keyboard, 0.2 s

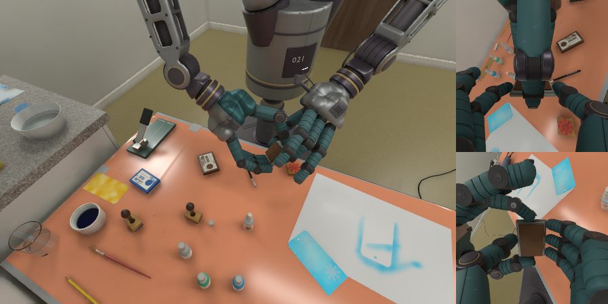R 126 512 420, 73 62 -28, -68 63 -37, 62, tips 0 -47 231, 37 43 234, 0 43 234, -37 43 234. L 146 506 422, -67 64 -37, -5 47 88, 89, tips 0 61 231, 37 -124 232, 0 -56 234, -37 -125 232. Camera 685, -2 77 63, 100 2 0

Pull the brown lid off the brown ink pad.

R> x16 thumb 0 2 0 index 0 -2 1 middle 0 -2 1 ring 0 -1 0 L> x15
